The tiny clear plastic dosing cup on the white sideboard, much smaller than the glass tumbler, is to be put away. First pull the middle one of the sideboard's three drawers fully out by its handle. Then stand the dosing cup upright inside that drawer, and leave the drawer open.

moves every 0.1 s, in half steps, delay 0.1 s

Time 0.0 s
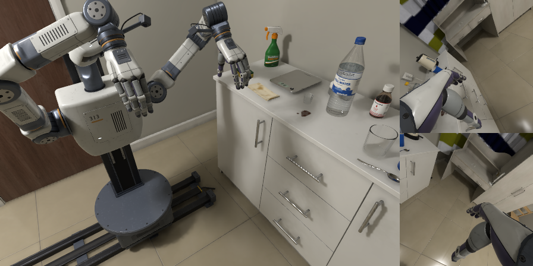C538 R454583394500600500553500415096t515488623i521606624m504606625r487607622l472604602e365564392 L519602454500600500447500585096t515512623i521394624m504394625r487393622l472396602e493592546

hold
B500501503
B500505510
B500510521
B500515531
B501520541
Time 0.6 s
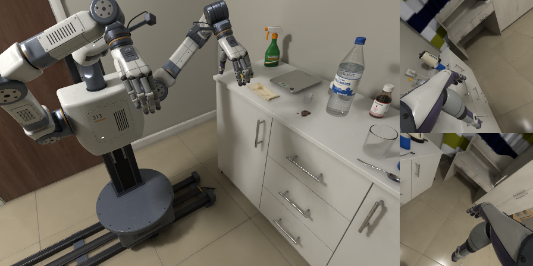C538 R460583398500600500556500417096t515488623i521606624m504606625r487607622l472604602e370564393 L523602461500600500444500583096t515512623i521394624m504394625r487393622l472396602e493592551

B502524550
B503528558
B504532564
B506535569
B509537574
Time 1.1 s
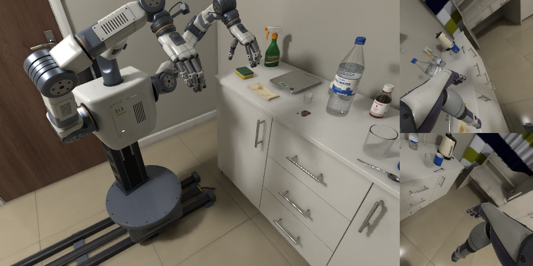C538 R489583424500600500573500431096t515488623i521606624m504606625r487607622l472604602e400564399 L537602499500600500427500569096t515512623i521394624m504394625r487393622l472396602e489592579

B512538576
B514538578
B516537578
B518536578
B519533573
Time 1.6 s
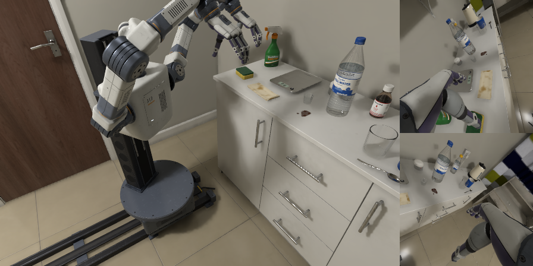C538 R524583466500600500590500455096t515488623i521606624m504606625r487607622l472604602e445564416 L547602551500600500410500545096t515512623i521394624m504394625r487393622l472396602e478592613

B520529570
B519526565
B518522558
B517518550
B514514541
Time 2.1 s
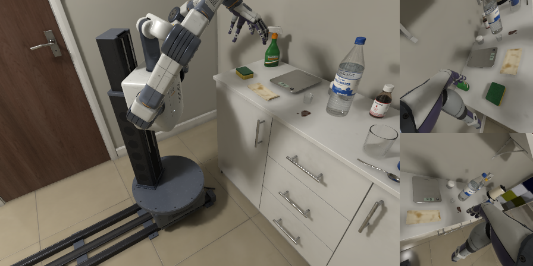C538 R545583503500600500598500479096t515488623i521606624m504606625r487607622l472604602e481564436 L547602592500600500402500521096t515512623i521394624m504394625r487393622l472396602e463592635

B511510532
B508507522
B504503511
hold
hold
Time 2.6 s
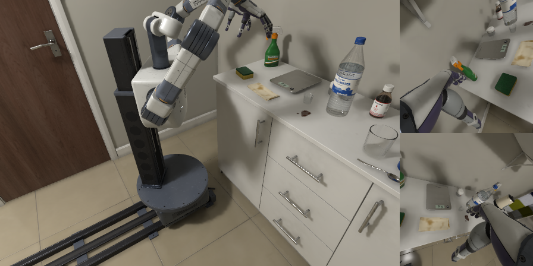C538 R550583516500600500599500488096t515488623i521606624m504606625r487607622l472604602e495564446 L544602605500600500401500512096t515512623i521394624m504394625r487393622l472396602e455592642

hold
hold
hold
hold
hold
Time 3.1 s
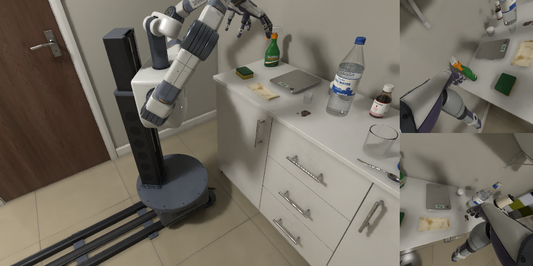C538 R550583515500600500599500488096t515488623i521606624m504606625r487607622l472604602e495564446 L544602604500600500401500512096t515512623i521394624m504394625r487393622l472396602e455592642

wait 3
Ri501500500r500492501l500499501
Ri502500500m501500500r500462496l502480507
Rm502500500r502437471l505448498
Ri502500500m502500500r502448450l507438471
Rr502475452l505460452
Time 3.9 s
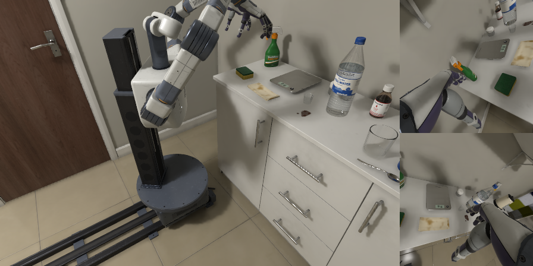C538 R550583515500600500599500488096t515488623i523605624m505606625r488565615l474579609e495564446 L544602604500600500401500512096t515512623i521394624m504394625r487393622l472396602e455592642

Rr501496474l502487464
Rl500500483
Rl500501496
R501510491502498499500t500511501i500485501m500488500r500500499l500501497
R506526473504494501500t500512501
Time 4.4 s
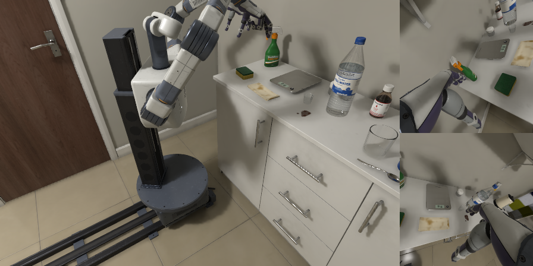C538 R550583515500600500599500488096t515488623i524605624m506606625r490540567l478538561e495564446 L544602604500600500401500512096t515512623i521394624m504394625r487393622l472396602e455592642

R511546450508490499500t500514501i500488500m500488500r500500499
R513564432510488499500t500512500i500489500m500488500
R515574424511486501500t500512500i500488500m500488500
R513576424509484501500t500512500i500488500m500488500
R513576424508482499500t500511500i500495500m500488500
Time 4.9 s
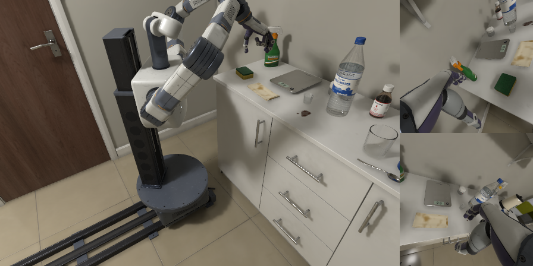C538 R552597502500600507600500497062t515508624i524583626m506586625r490540566l478539560e498572424 L544602604500600500401500512096t515512623i521394624m504394625r487393622l472396602e455592642

R511578425508482497500t500503500i500495500m500495500e487566403
R508580423506484498500t500502500i500497500m500496500e479566410
R507580426506486498500t500499500i500499500m500499500e475568418
R506580429504486499500t500506499i499497499m500496499r500500499l501500499
R503580427504486499500t500503500i500499500m500499500r500501500l501500500
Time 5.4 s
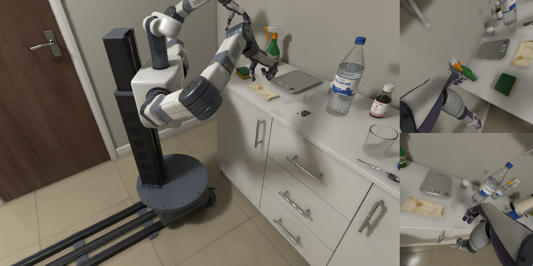C538 R555619481500599514599498513044t515516625i524575626m506575625r490540566l478539560e494591399 L544602604500600500401500512096t515512623i521394624m504394625r487393622l472396602e455592642

R501582428504488499500t500506499i500497499m500497499r500500499l500500499
R500584429503490497500t500500501i500501500m500501500r500500501l500500501
R496584432501492497500t500499500
R493584433501494497500e443558456
R491584434501494497500e439554461
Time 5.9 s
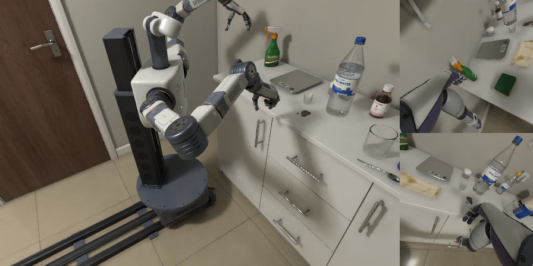C538 R555641462501599517597495523039t515520624i523573625m506574625r490540566l479539560e482611382 L544602604500600500401500512096t515512623i521394624m504394625r487393622l472396602e455592642

R489584436503496497500r500500499e439552468
R492588437503498497500
R493590439503498497500
R496592442502498493500
R501592447501498491500
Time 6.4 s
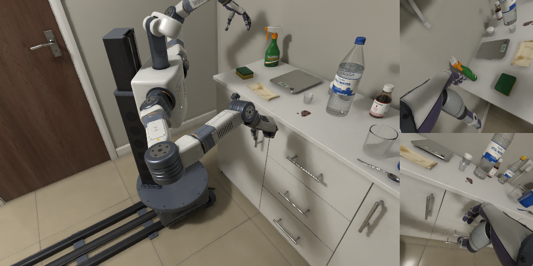C538 R553665445503598519596492527040t515519624i523574625m506574625r490540566l479539560e466625373 L544602604500600500401500512096t515512623i521394624m504394625r487393622l472396602e455592642

R505596452501498489500
R512598454501498485500
R518598460503496482500
R524598465502494480500
R530600469501494477500e522518503
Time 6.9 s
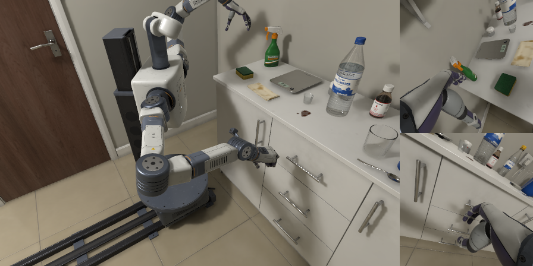C538 R555692432514597521593480529040t515519624i523574625m506575625r490540566l479539560e457634371 L544602604500600500401500512096t515512623i521394624m504394625r487393622l472396602e455592642

R535598474502494474500
R537590479502492474500
R537582486503492476500
R538574487503494478500
R542578488504494475500
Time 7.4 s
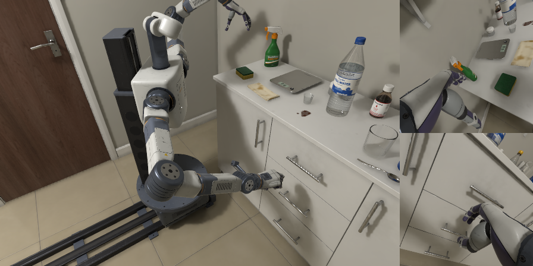C538 R565717426533591524584460535040t515519624i523574625m506575625r490540566l479539560e465643373 L544602604500600500401500512096t515512623i521394624m504394625r487393622l472396602e455592642

R551586489507492470500e542586532
R553582493507492470500e549584541
R547574497506494473500
R537554498506496479500
R525536500504498486500
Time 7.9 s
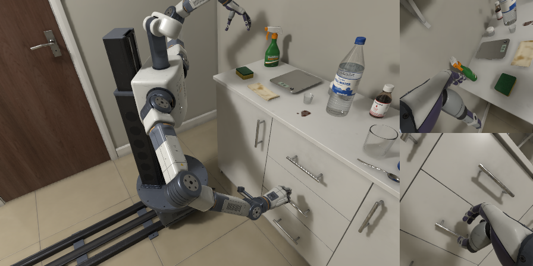C538 R579738423553579532569438538040t515519624i523574625m506575625r490540566l479539560e477664382 L544602604500600500401500512096t515512623i521394624m504394625r487393622l472396602e455592642

R515518499
R506506500499500498500
R502500499499500498500
hold
hold
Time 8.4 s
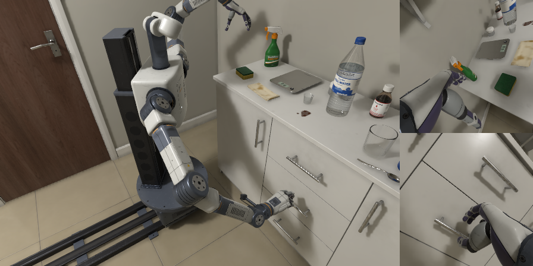C538 R582743423557574534564433538040t515519624i523574625m506575625r490540566l479539560e481670387 L544602604500600500401500512096t515512623i521394624m504394625r487393622l472396602e455592642

R511514509t500503500i500497500m500497500
R522530516t500505500i500496500m500496500
R528540522i500496500m500496500
R530540520t500504500i500496500m500496500
R525534517i500499500m500499500l500500499
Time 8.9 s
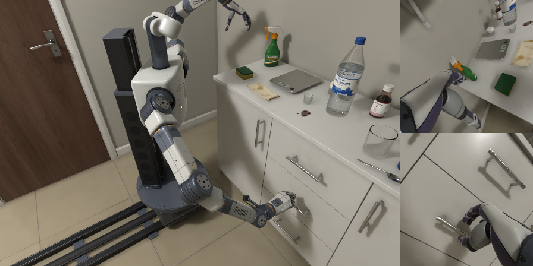C538 R587749426558574534564433538033t515523624i523570625m506571625r490540566l479539560e486675392 L544602604500600500401500512096t515512623i521394624m504394625r487393622l472396602e455592642

R519526513t501512497i500495499m500495498r500501498l500500498
R511514509t500503500i500499500m500498500r500501500l500500499
Rt501510498i500495499m500495499r500500498l501500498
Rt499499501i500500501m500501501r500500501l501500501
Rt499500501i500497501m500497501
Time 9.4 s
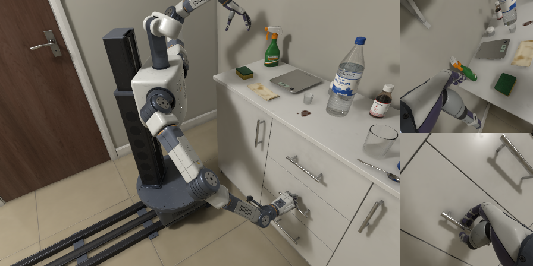C538 R591754429558574534564433538020t516531623i523566625m506566624r490541565l479539559e491679399 L544602604500600500401500512096t515512623i521394624m504394625r487393622l472396602e455592642

Rt499499502i500498501r500500502
Rt500502501i500495500m500496501
Rt500504500i500494500m500495500
Rt500505500i500494500m500495500
Rt500505500i500500499m500499500
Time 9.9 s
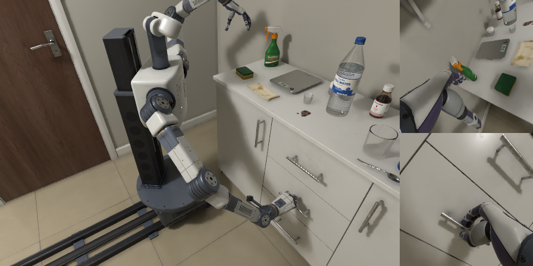C538 R591754429558574534564433538013t515533625i524562626m506562626r490540566l479539560e491679399 L544602604500600500401500512096t515512623i521394624m504394625r487393622l472396602e455592642

Rt500504500i500501499
Rt500505498i499494498m500496498
Rt502517493i498486496m500488495r500500497l500500498
Rt503528486i497480493m499482491l500500497
Rt504531484i496480492m499482491r500500497
Rt504531484r500500497l501500497
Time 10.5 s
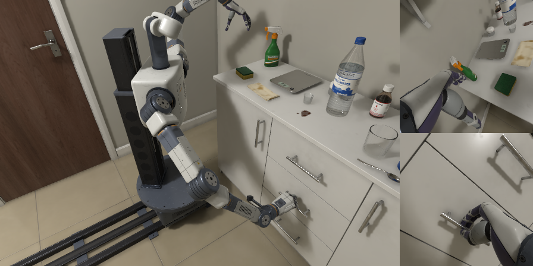C538 R591754429558574534564433538006t515538624i524559625m506559625r490540564l479539558e491679399 L544602604500600500401500512096t515512623i521394624m504394625r487393622l472396602e455592642

Rr500500497
Rr500500497l501501498
Ri499480492r500500497l500500498
R495500497
R479500486r500501497l500500498
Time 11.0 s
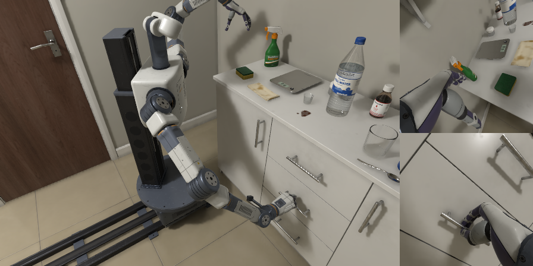C538 R591754429558574534564433538005t515539624i522559626m508559625r491540560l479540554e491679399 L544602604500600500401500512096t515512623i521394624m504394625r487393622l472396602e455592642

R456502475
R427502459
R409502448m497482490r499501499l500501499
R406502445
R409502448
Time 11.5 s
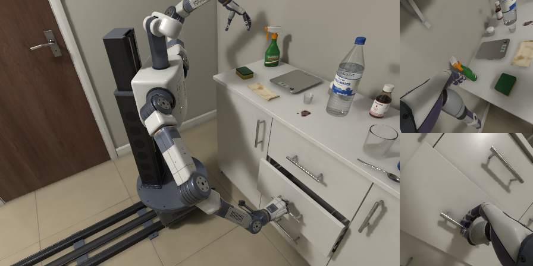C538 R578754421558574534564433538005t516539624i525559626m510559625r490541557l479540552e481676391 L544602604500600500401500512096t515512623i521394624m504394625r487393622l472396602e455592642

R407502449i496481492r500501499l500501499
R407502449
R407502449
R408504450
R406504451
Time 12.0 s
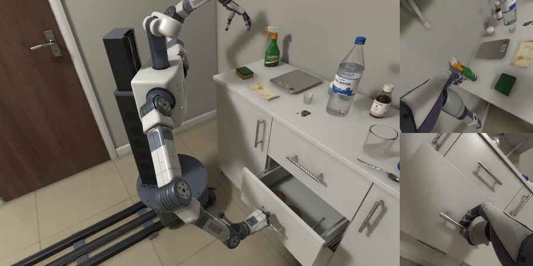C538 R555754407558574534564433538005t517538624i527558626m511559625r490542556l478541551e466670381 L544602604500600500401500512096t515512623i521394624m504394625r487393622l472396602e455592642

R408504450
R411504454
R417504458
R431504468
R446504478t504531484i494482492m494482490r500501500e490488495
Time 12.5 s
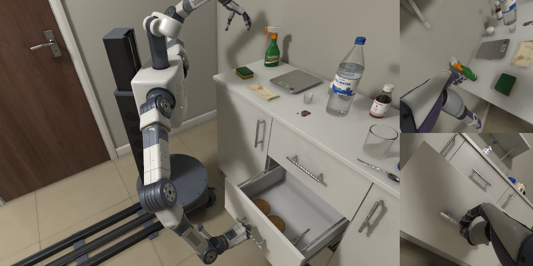C538 R532754393558574534564433537005t517538624i527558626m511559625r490542556l478541551e455664377 L544602604500600500401500512096t515512623i521394624m504394625r487393622l472396602e455592642

R456504483
R462504487
R465504489
R470504491
R478504497
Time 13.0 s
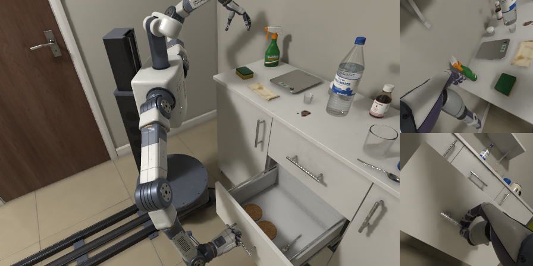C538 R522754387558574534564433537005t517538624i527558626m510559625r490543556l478541551e452662376 L544602604500600500401500512096t515512623i521394624m504394625r487393622l472396602e455592642

hold
hold
hold
Rt502516494i496491497m496490496
Rt500499500i500499500m500499500
Rt500498500i501502500m501502500
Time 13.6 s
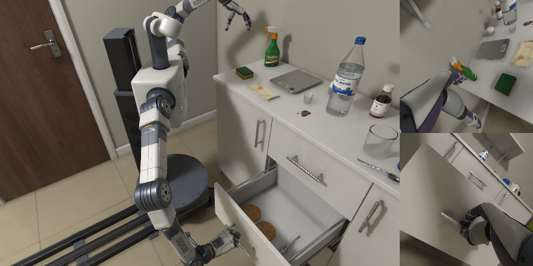C538 R521754386559574534563432537006t517538624i526560626m509560626r490543556l478541551e452663376 L544602604500600500401500512096t515512623i521394624m504394625r487393622l472396602e455592642

Rt501495500i501503499m501503499
Rt500492500i499504498m500504498r500499502l500499501
Rt499493501i498502499m499503499r500500504l501498505
Ri497500499m497501499r500499504l500499504
Rt499498501i497498500r500497504l500499503
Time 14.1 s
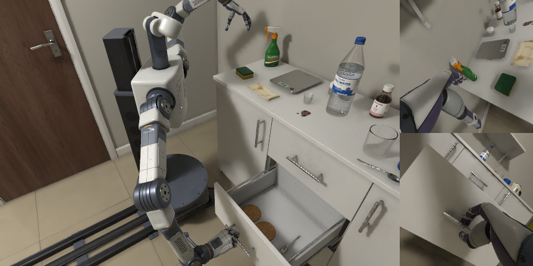C538 R519755387558574534564433538021t516531624i526567625m510567625r490543559l479540554e451662376 L544602604500600500401500512096t515512623i521394624m504394625r487393622l472396602e455592642

R494490496t499489500i498509499m495510499r500498504l500500502
R481474487i497510499m497512500r500499505
R468456481i499508500m499506501l501500502
R461446479i500502501
R463432483498502501500t500489500i501510501m501508501r500500501l500500502
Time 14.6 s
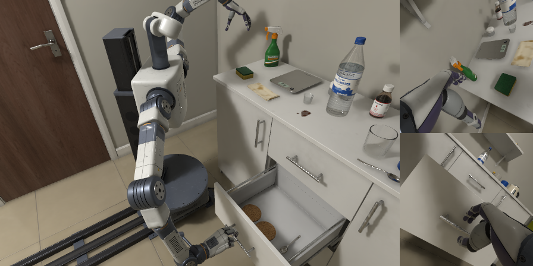C538 R514748384558574534564433538042t515520624i523576625m506577625r490540565l479539557e448657374 L544602604500600500401500512096t515512623i521394624m504394625r487393622l472396602e455592642

R463412489496504501500t500488500i501510500m501510500l500500502
R472398497496506501500
R485392507496508499500
R504394518493510498500i500501500m500501500
R521398527493510498500
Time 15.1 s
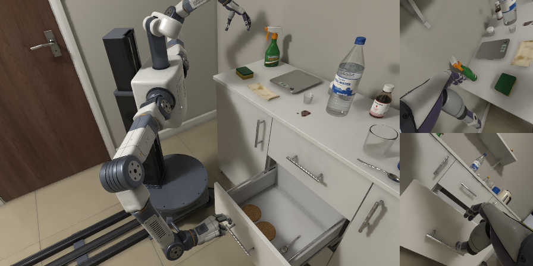C538 R507722383559576527567435537063t515508624i524586625m507586625r490540566l479539559e435631372 L544602604500600500401500512096t515512623i521394624m504394625r487393622l472396602e455592642

R537402536494512500500
R550410542494512500500
R560420548494510500500e463468516
R565426550494510500500e470484512
R562434547496508499500e479496507
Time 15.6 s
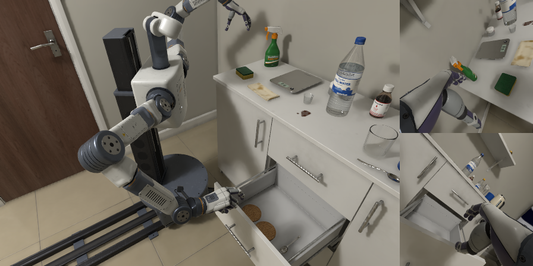C538 R520697393561578515571438534064t515507624i524586625m507586625r490540566l479539559e424613377 L544602604500600500401500512096t515512623i521394624m504394625r487393622l472396602e455592642

R552448542496504499500e480514502
R546456537496504501500e475536500
R543460534e478550497
R540462533498502501500e490552495
R539464534498500501500e498556494
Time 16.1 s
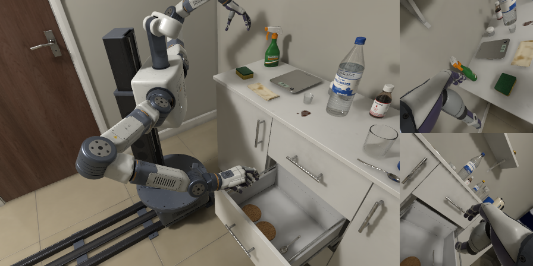C538 R534684404561579510573440533064t515507624i524586625m507586625r490540566l479539559e418619377 L544602604500600500401500512096t515512623i521394624m504394625r487393622l472396602e455592642

R537466534499500503500
R545456542497498503500
R556442555497496505500e551538481
R563432563498496507500
R562434566498494507500
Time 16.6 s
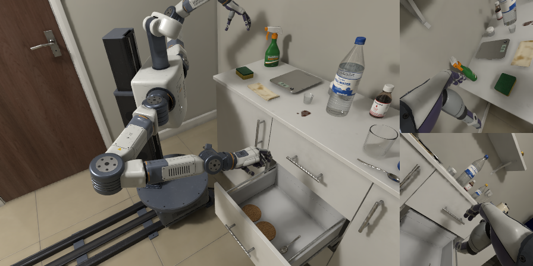C538 R547671416557582509575444536064t515507624i524586625m507586625r490540566l479539559e424633374 L544602604500600500401500512096t515512623i521394624m504394625r487393622l472396602e455592642

R558434567499492509500
R558434567499492511500
R557434570497490511500
R558436573497490511500e613474509
R557436576496490512500
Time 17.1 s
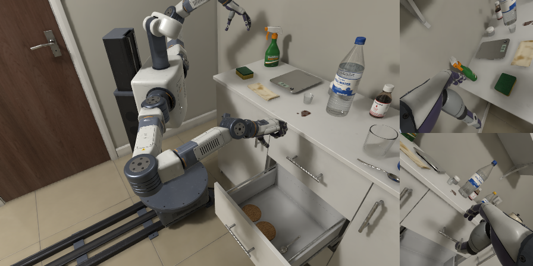C538 R563654435547587512577452543064t515507624i524586625m507586625r490540566l479539559e452632371 L544602604500600500401500512096t515512623i521394624m504394625r487393622l472396602e455592642

R557438576496492512500
R557442578494494513500
R560446579490496514500
R561452583487500513500
R562458585485502511500
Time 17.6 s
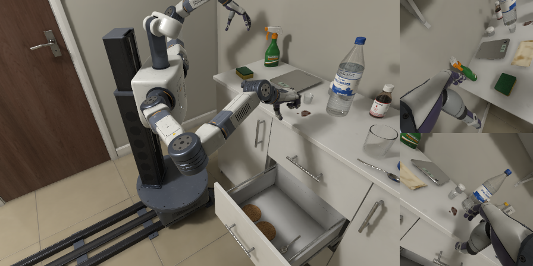C538 R579638456535593508579466550064t515507624i524586625m507586625r490540566l479539559e484622380 L544602604500600500401500512096t515512623i521394624m504394625r487393622l472396602e455592642

R562468587483504512500e600440591
R566476592481504513500
R566486592478504511500
R567496594478504511500
R562504587481502513500
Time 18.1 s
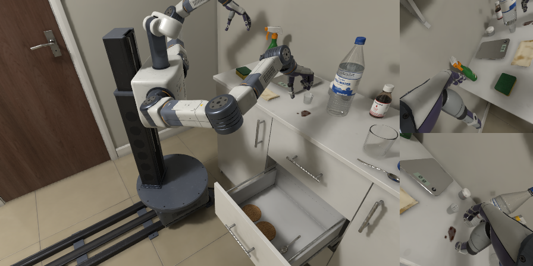C538 R596631480522597490584486552064t515507624i524586625m507586625r490540566l479539559e512607406 L544602604500600500401500512096t515512623i521394624m504394625r487393622l472396602e455592642

R555510577482500510500
R542510558487500506500
R530508541491500505500
R517504520
R506502506
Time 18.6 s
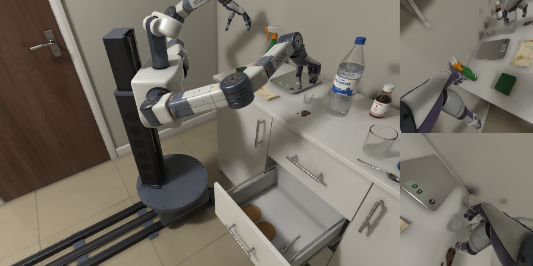C538 R608633497513597478585500553064t515507624i524586625m507586625r490540566l479539559e524603435 L544602604500600500401500512096t515512623i521394624m504394625r487393622l472396602e455592642

hold
R499502498500500500500
Rt500503500i500497500m500497500
R508512499t500504500i500498500m500498500
R516528499t500501500
